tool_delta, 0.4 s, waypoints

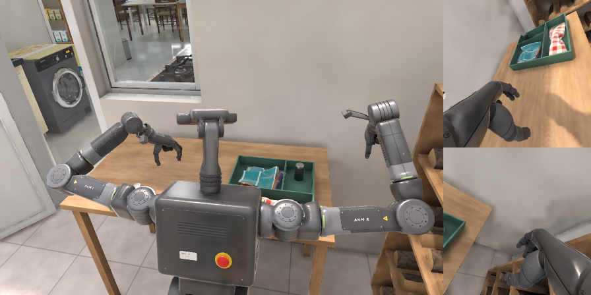R 488 622 923, 0 100 0, 45 0 89, 39, tips 15 9 124, 15 84 126, 6 43 74, -10 41 66, -22 39 59. L -263 700 1037, 1 100 1, -92 1 -39, 69, tips 15 -5 125, 23 -89 126, 6 -89 126, -10 -40 66, -22 -39 60. Base. Camera 1605, -3 53 85, 100 6 0

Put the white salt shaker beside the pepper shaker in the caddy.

R500500500500500500499t500501500i500500500m500500500r500500500l501500500 L493554511499500501501t500500500i500500500m500500500r500500500l500500499 B500499500
